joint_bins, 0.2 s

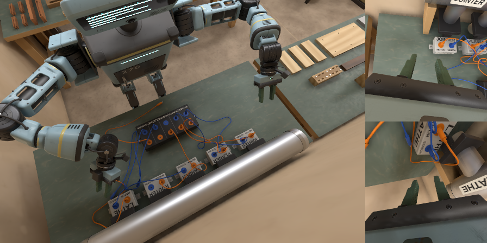R joints 135 49 -124 114 48 -86 -48, 569 -358 155, 55 -52 -66, 80 57 22, 37. L joints 145 86 -117 111 82 -56 17, 525 463 199, 61 -11 -79, -18 -98 0, 44. Torso joints 424. Base. Camera 725 -95 935, -34 19 -92, 45 89 2

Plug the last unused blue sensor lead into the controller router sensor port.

113 123 125 125 114 122 107 85 127 128 127 128 128 129 128 102 129 128 128 128
